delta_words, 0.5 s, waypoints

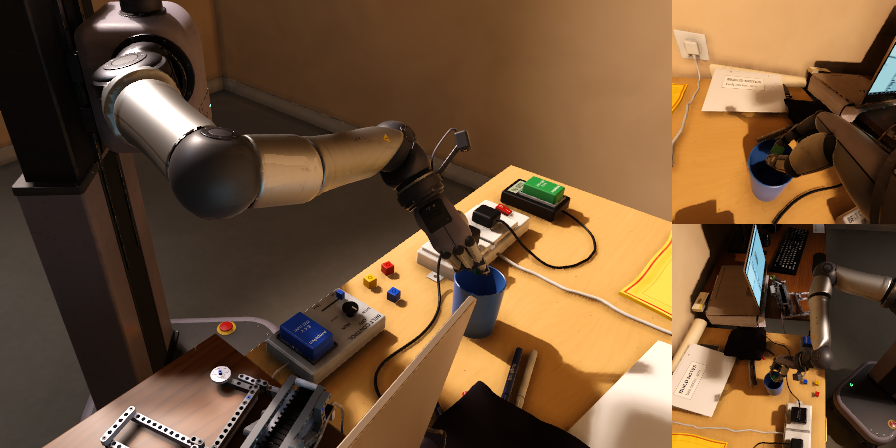R 196 491 621, 58 81 6, 10 0 -100, 5, tips 12 27 105, 13 50 106, 6 38 53, -9 35 48. Camera 1279, 0 56 83, 100 1 0

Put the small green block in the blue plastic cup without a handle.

R right 1 down 25 near 1 close 5t503514495i502486495m500500500r500501499
